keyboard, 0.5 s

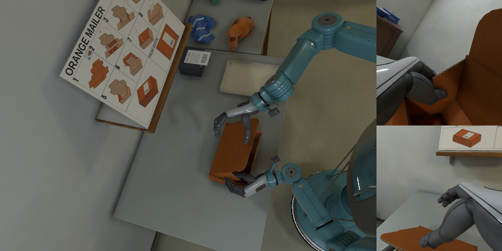R -17 875 353, -28 73 -62, -94 -9 32, 82, tips 15 -2 124, 21 95 125, 4 96 125. L -42 1030 250, -88 17 45, 47 7 88, 0, tips 15 -40 124, 20 -52 125, 4 -52 125. Base. Camera 1906, -17 89 41, 98 18 0

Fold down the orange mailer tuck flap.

R> a14 f5 s33
